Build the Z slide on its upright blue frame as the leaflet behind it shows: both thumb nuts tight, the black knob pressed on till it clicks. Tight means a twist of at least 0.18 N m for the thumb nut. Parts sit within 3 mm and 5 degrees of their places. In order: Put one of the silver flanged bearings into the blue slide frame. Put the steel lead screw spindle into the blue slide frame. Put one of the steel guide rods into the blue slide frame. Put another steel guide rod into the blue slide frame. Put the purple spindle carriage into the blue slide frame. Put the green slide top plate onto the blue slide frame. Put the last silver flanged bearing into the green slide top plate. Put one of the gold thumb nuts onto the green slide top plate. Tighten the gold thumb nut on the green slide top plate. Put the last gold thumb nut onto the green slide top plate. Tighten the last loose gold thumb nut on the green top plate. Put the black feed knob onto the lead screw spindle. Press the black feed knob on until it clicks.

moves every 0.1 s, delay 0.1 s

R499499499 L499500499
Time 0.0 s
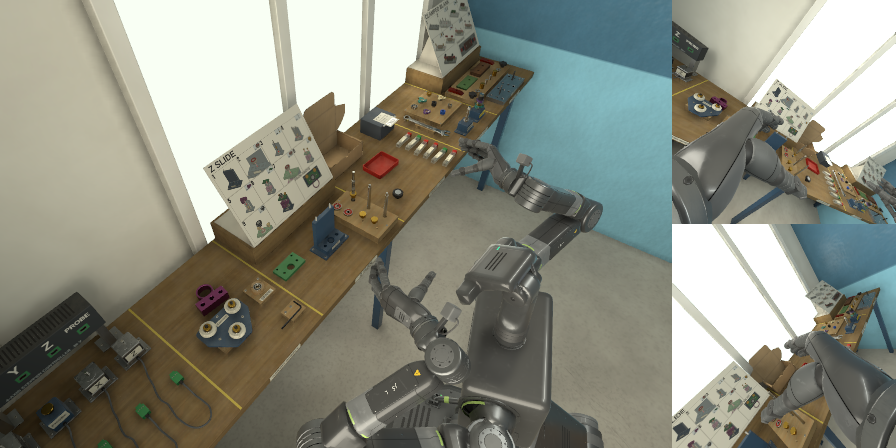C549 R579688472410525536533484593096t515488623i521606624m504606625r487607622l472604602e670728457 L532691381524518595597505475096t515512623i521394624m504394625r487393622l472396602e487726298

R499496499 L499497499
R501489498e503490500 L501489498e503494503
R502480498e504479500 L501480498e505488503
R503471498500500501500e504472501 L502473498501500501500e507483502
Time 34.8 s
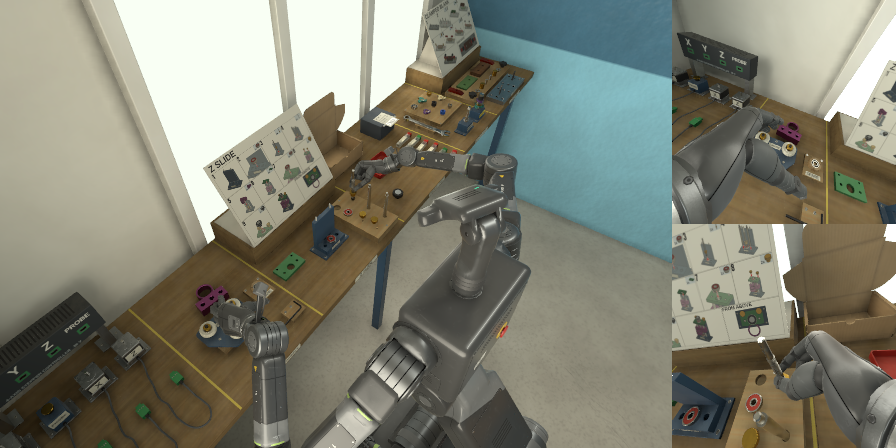C549 R510765527441565452436499577000t515536624i516557626m507545563r490542556l478542551e622723494 L434736389503564577600500496096t515512623i521394624m504394625r487393622l472396602e467751287

Rt502513496r500502499
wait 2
R500501500
R500505500t502513496i502488496
R500506500t501506498i501495498
Rt500499500i500501500
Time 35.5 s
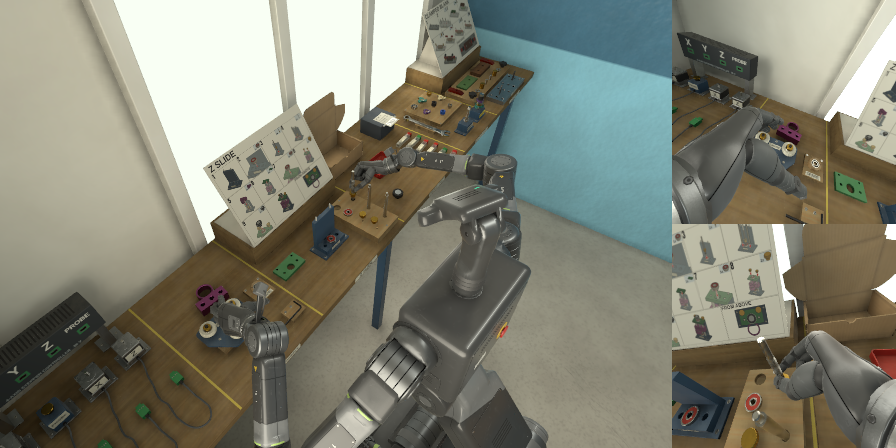C549 R510766527441565452436499577001t515536624i516558626m507545563r490543556l478542551e621723495 L434736389503564577600500496096t515512623i521394624m504394625r487393622l472396602e467751287

hold
Rt500498500i500501500
Rt500498500i500502500
Rt500496500i499504500
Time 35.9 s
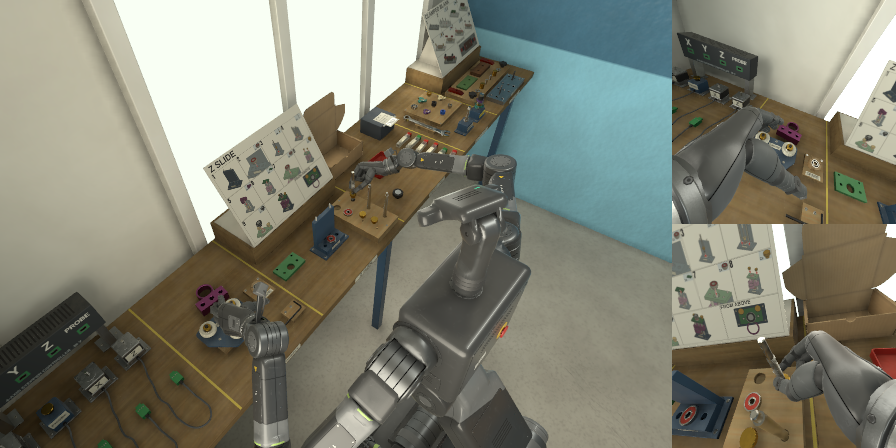C549 R510766527441565452436499577004t515533624i516559626m507545563r490543556l478542551e621723494 L434736389503564577600500496096t515512623i521394624m504394625r487393622l472396602e467751287

Rt500495500i499506500m500499505r500498504l500498504
Rm500499504l500499503
Rm500499508r500498507l501498506
Rm500500505r500500504l501500503
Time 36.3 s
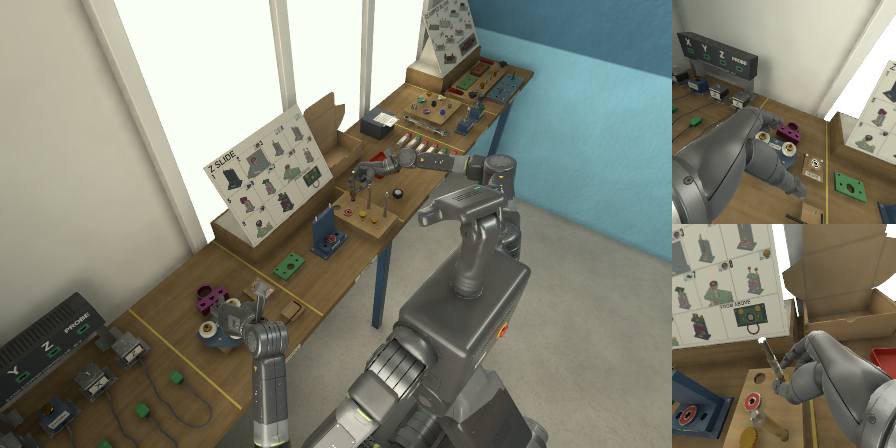C549 R510766527441565452436499577011t514528624i515565626m507544568r490541560l478540555e621723495 L434736389503564577600500496096t515512623i521394624m504394625r487393622l472396602e467751287

Rr500500502l500500503
Rm500500502r500500502l500500502
Rm500500502r500500502
Rr500500502
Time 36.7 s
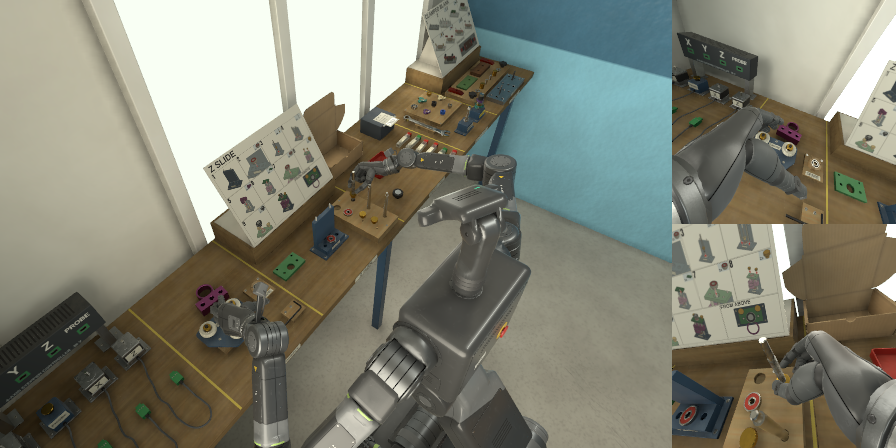C549 R510766527441565452436499577011t514528624i515566626m507543572r490541564l478540558e621723495 L434736389503564577600500496096t515512623i521394624m504394625r487393622l472396602e467751287

Rm499500502r500500502l501500501
hold
R500499499r500499501l500499501
R500499499500499501500m500500501l500499501
R500499498t501504500i501495500
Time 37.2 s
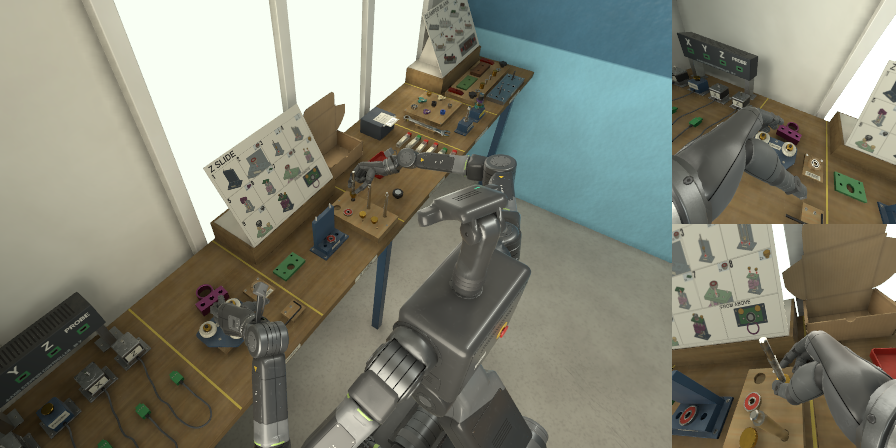C549 R510766527441565452436499577011t514528624i515566626m506543574r490541566l479540559e621723495 L434736389503564577600500496096t515512623i521394624m504394625r487393622l472396602e467751287

Rt501505500i501494500
Ri500493500
R500499500t500504500i500494500
Rt500504500i501493500
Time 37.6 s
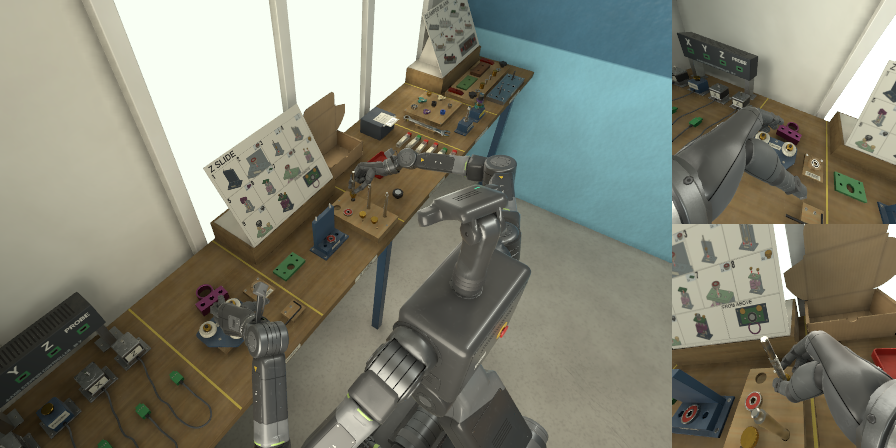C549 R510766526441564451435499576004t515532624i516560626m506543574r490540566l478539560e622724494 L434736389503564577600500496096t515512623i521394624m504394625r487393622l472396602e467751287

Rt500504500
Rt500503499i501494498
Rt500508497i501490496m500500498r500501498l500501498
Rt501513495i502487494m500500497r500500497l501500497
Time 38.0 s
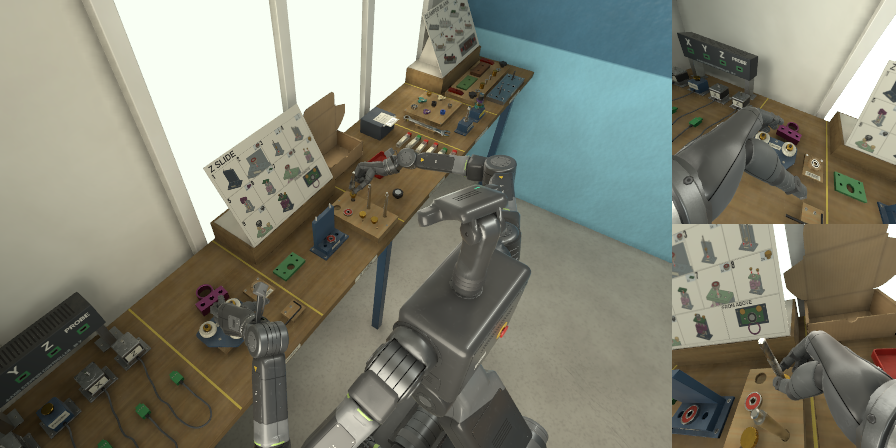C549 R510766526441564451435499576002t515533625i516556626m506543574r490540566l478539560e621724494 L434736389503564577600500496096t515512623i521394624m504394625r487393622l472396602e467751287

Rm500500497r500500497l501501497
R500498499t502514495i502487495m500500497r500500497l501501497
R500495500t502513496m500500497r500500497
R500492500m500500497r500500497l500500498
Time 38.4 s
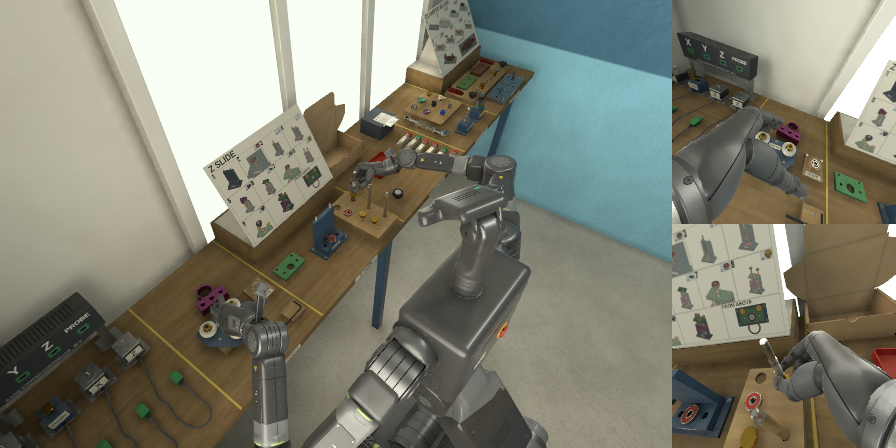C549 R510766526441564451435499576000t515535624i516556625m506544570r490540562l479540556e622724494 L434736389503564577600500496096t515512623i521394624m504394625r487393622l472396602e467751287

Rm500500497r500500497l500500498
hold
Rm500500497r500501497l500501498
hold
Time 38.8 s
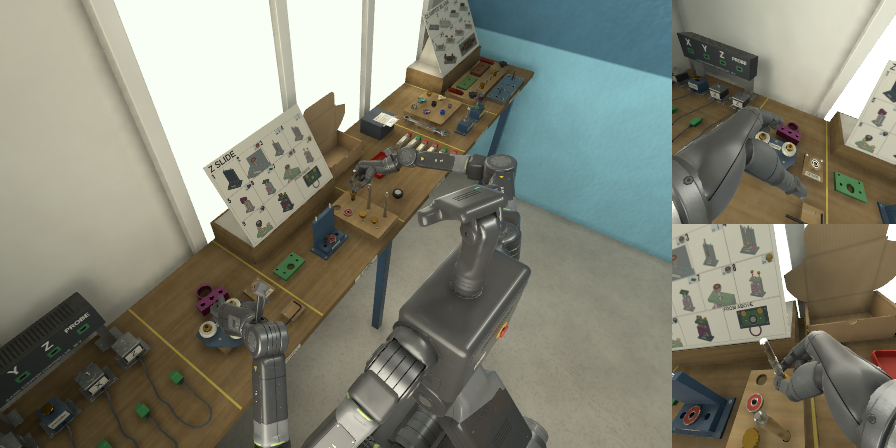C549 R509765526441564451435499576000t515535624i516556626m506544567r490540558l479540553e622723494 L434736389503564577600500496096t515512623i521394624m504394625r487393622l472396602e467751287

Rm500500497l500501498
R500494499
R500489499m500501498r499501499
R501480498
R502473497
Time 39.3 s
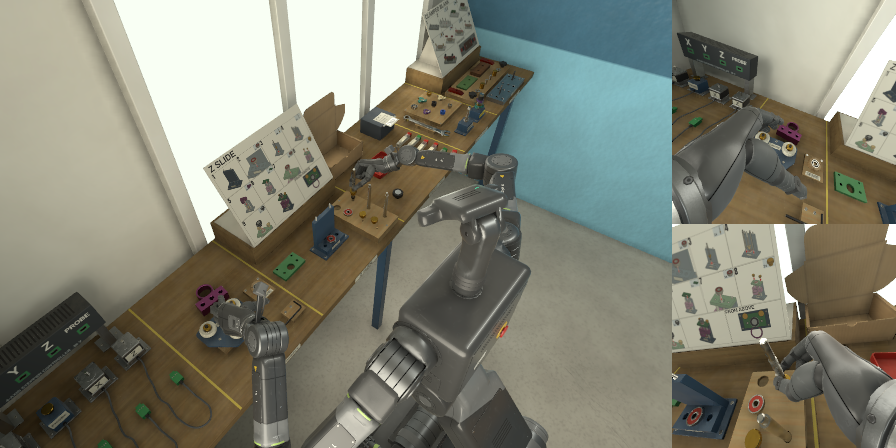C549 R509761526441564451435499576001t515534624i516556626m506545564r490542556l478541551e622722494 L434736389503564576600500496096t515512623i521394624m504394625r487393622l472396602e467751287

R504471489500504500500r500502499
R506475478500509499500e520477494
R507478469499512500500e523476492
R506480466499513500500
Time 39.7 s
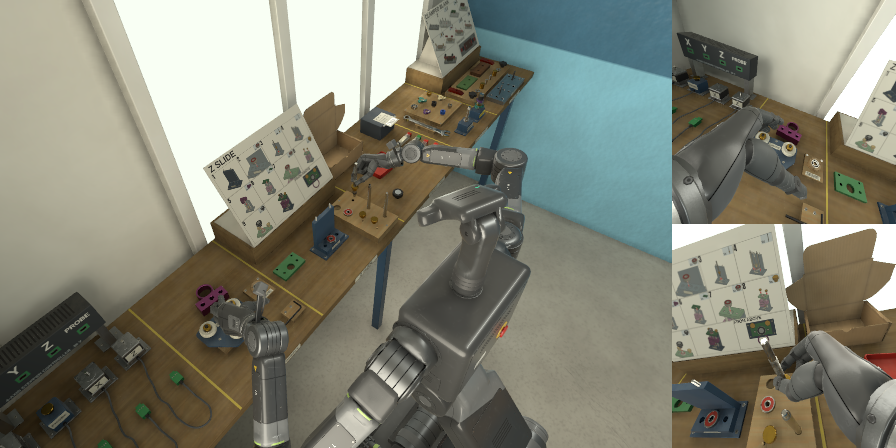C549 R511752521438565456442499581001t515535624i516556626m506545563r490543556l478541551e627717493 L434736389503564576600500496096t515512623i521394624m504394625r487393622l472396602e467751287

R504484466499512500500
R501486466500513500500
R496492467500515500500
R491497468500518500500
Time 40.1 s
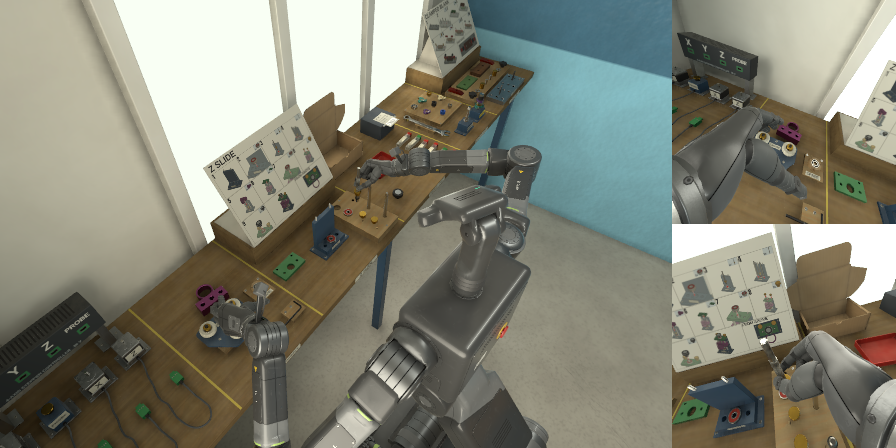C549 R512746506430565469459499591001t515535624i516556626m506545563r490543556l478541551e634712490 L434736389503564577600500496096t515512623i521394624m504394625r487393622l472396602e467751287

R487503469500519500500
R483505469500520501500
R480508469500520501500
R478510468499519501500
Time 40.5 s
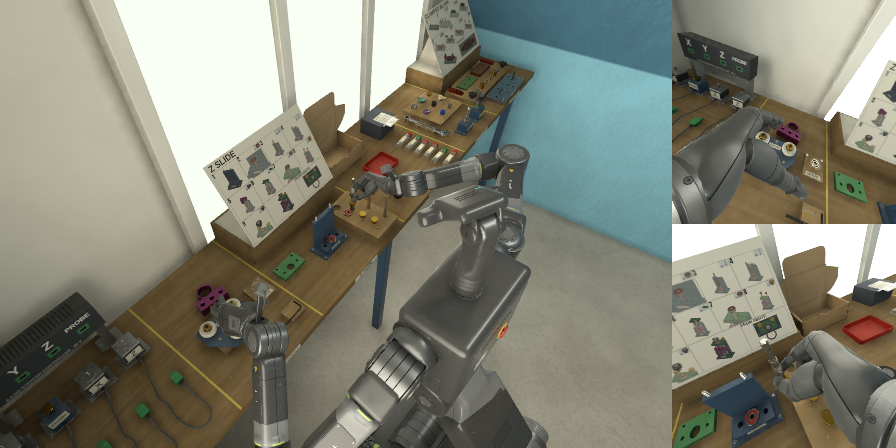C549 R507748495425565487482499598001t515535624i516556626m506545563r490543556l478541551e627713493 L434736389503564577600500496096t515512623i521394624m504394625r487393622l472396602e467751287

R478512467499519500500
R478512468500519500500
R480511471500519500500
R483510476500518500500
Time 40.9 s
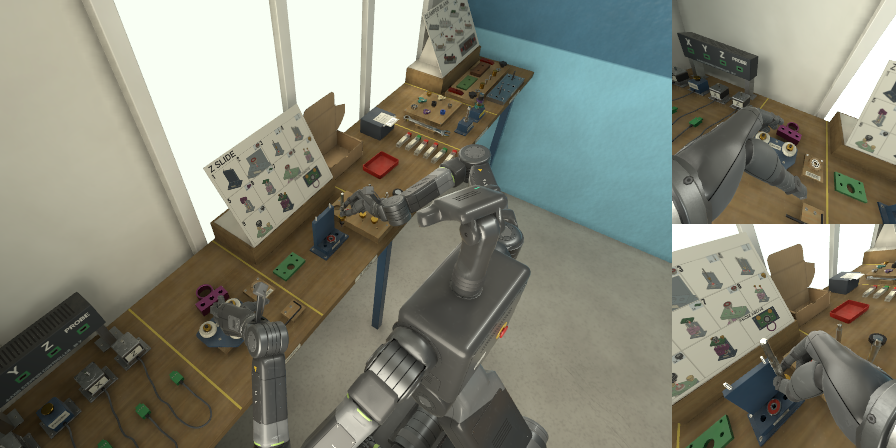C549 R498753483424564506508500600001t515534624i516556626m506545563r490543556l478541551e601717498 L434736389503564576600500496096t515512623i521394624m504394625r487393622l472396602e467751287

R484510484500512500500e449502493
R484511492t503513496m500500499e467495494
R487509500e483495496
R491507502
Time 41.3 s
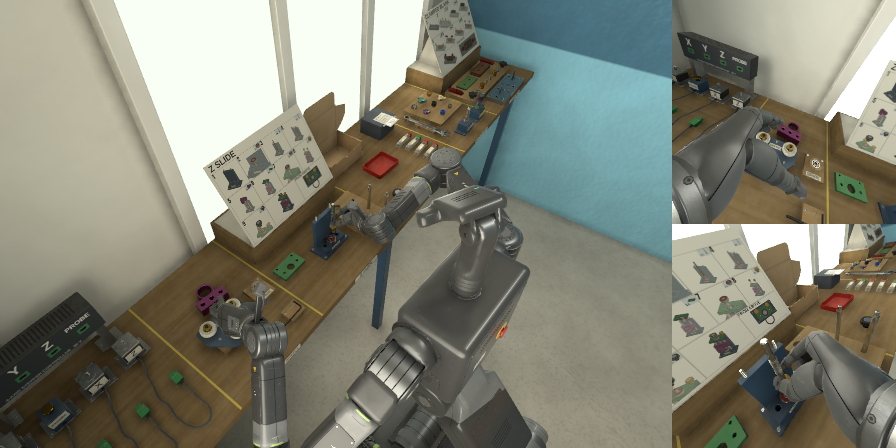C549 R491758477425564517521500598001t515534624i516556626m506545563r490543556l478541551e578718495 L434736389503564577600500496096t515512623i521394624m504394625r487393622l472396602e467751287

R496503502
hold
hold
hold
hold
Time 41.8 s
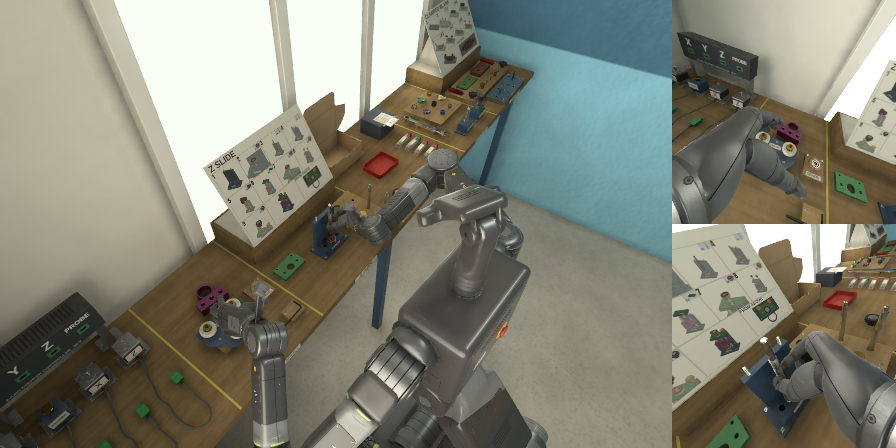C549 R489759478425564516521500598001t516534624i516556626m506545563r490543556l478541551e577718495 L434736389503564577600500496096t515512623i521394624m504394625r487393622l472396602e467751287

hold
R502499501
hold
R502499501
hold
